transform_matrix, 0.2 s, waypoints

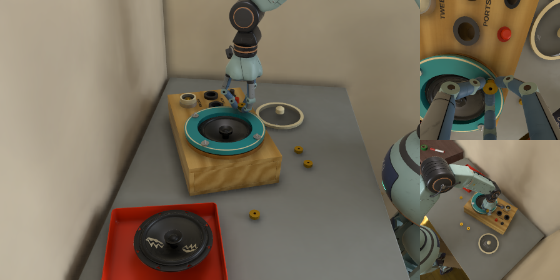R 503 -20 137, 0 0 -100, -99 -16 0, 19, tips 0 -17 146, 15 9 146, -15 9 146. Base. Camera 318 918 688, 23 -78 -58, -96 -28 1
matrix: 0.162 -0.987 0.002 0.503 -0.987 -0.162 -0.001 -0.020 0.001 -0.002 -1.000 0.137; gripper: 0.019; thumb: 0.000 -0.017 0.146; index: 0.015 0.009 0.146; middle: -0.015 0.009 0.146
base: 0.000 0.000 0.000

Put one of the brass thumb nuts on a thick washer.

matrix: 0.602 -0.799 0.003 0.502 -0.799 -0.602 0.001 -0.020 0.001 -0.003 -1.000 0.136; gripper: 0.024; thumb: 0.000 -0.020 0.146; index: 0.018 0.011 0.146; middle: -0.018 0.011 0.146
